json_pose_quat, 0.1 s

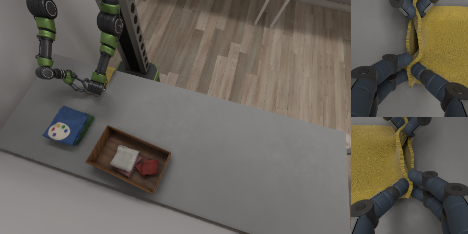R 517 -27 829, 12 53 -84, 99 0 14, 0, tips 0 -8 147, 12 6 147, -12 7 148. L 518 61 828, 12 -53 -84, -99 0 -14, 0, tips 0 8 147, 12 -5 147, -12 -6 148. Base. Camera 887 732 1835, -33 -9 -94, -28 96 1
{"right": {"position": [0.517, -0.027, 0.829], "rotation": [0.146, -0.664, -0.692, -0.243], "gripper": 0.000, "thumb": [0.000, -0.008, 0.147], "index": [0.012, 0.006, 0.147], "middle": [-0.012, 0.007, 0.148]}, "left": {"position": [0.518, 0.061, 0.828], "rotation": [0.147, 0.665, -0.692, 0.240], "gripper": 0.000, "thumb": [0.000, 0.008, 0.147], "index": [0.012, -0.005, 0.147], "middle": [-0.012, -0.006, 0.148]}, "base": [0.000, 0.000, 0.000]}

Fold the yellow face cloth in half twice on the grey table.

{"right": {"position": [0.520, -0.027, 0.829], "thumb": [0.000, 0.008, 0.140], "index": [0.012, -0.005, 0.142], "middle": [-0.012, -0.006, 0.143]}, "left": {"position": [0.522, 0.061, 0.828], "thumb": [0.000, -0.008, 0.139], "index": [0.012, 0.006, 0.142], "middle": [-0.012, 0.006, 0.143]}}
